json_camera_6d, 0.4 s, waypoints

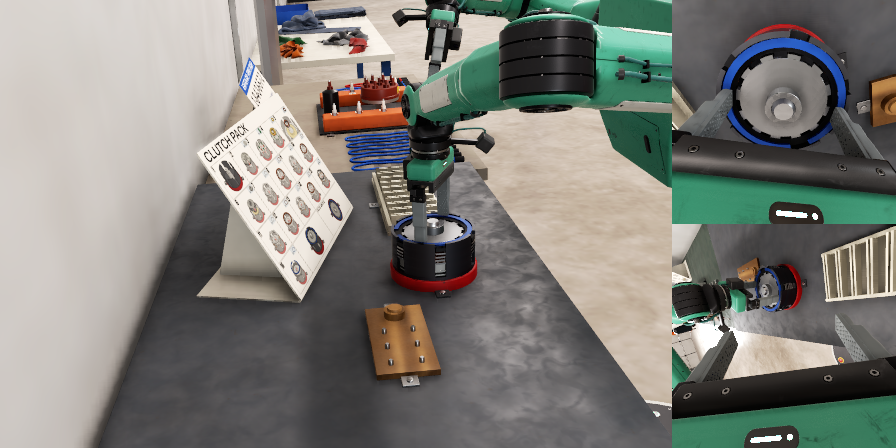R 197 -301 1442, -18 91 -37, 2 38 92, 110. L 168 -6 1241, 8 92 39, -43 39 -81, 110. Camera 1450, -7 -92 -39
{"right": {"position": [0.197, -0.301, 1.442], "rotation": [-0.984, -0.155, 0.087, 0.022, 0.381, 0.924], "gripper": 0.110}, "left": {"position": [0.168, -0.006, 1.241], "rotation": [0.898, 0.107, -0.426, -0.433, 0.387, -0.814], "gripper": 0.110}}

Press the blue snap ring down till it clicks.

{"right": {"position": [0.198, -0.301, 1.442], "rotation": [-0.984, -0.154, 0.087, 0.022, 0.382, 0.924], "gripper": 0.110}, "left": {"position": [0.170, 0.005, 1.245], "rotation": [0.898, 0.107, -0.427, -0.433, 0.387, -0.814], "gripper": 0.110}}
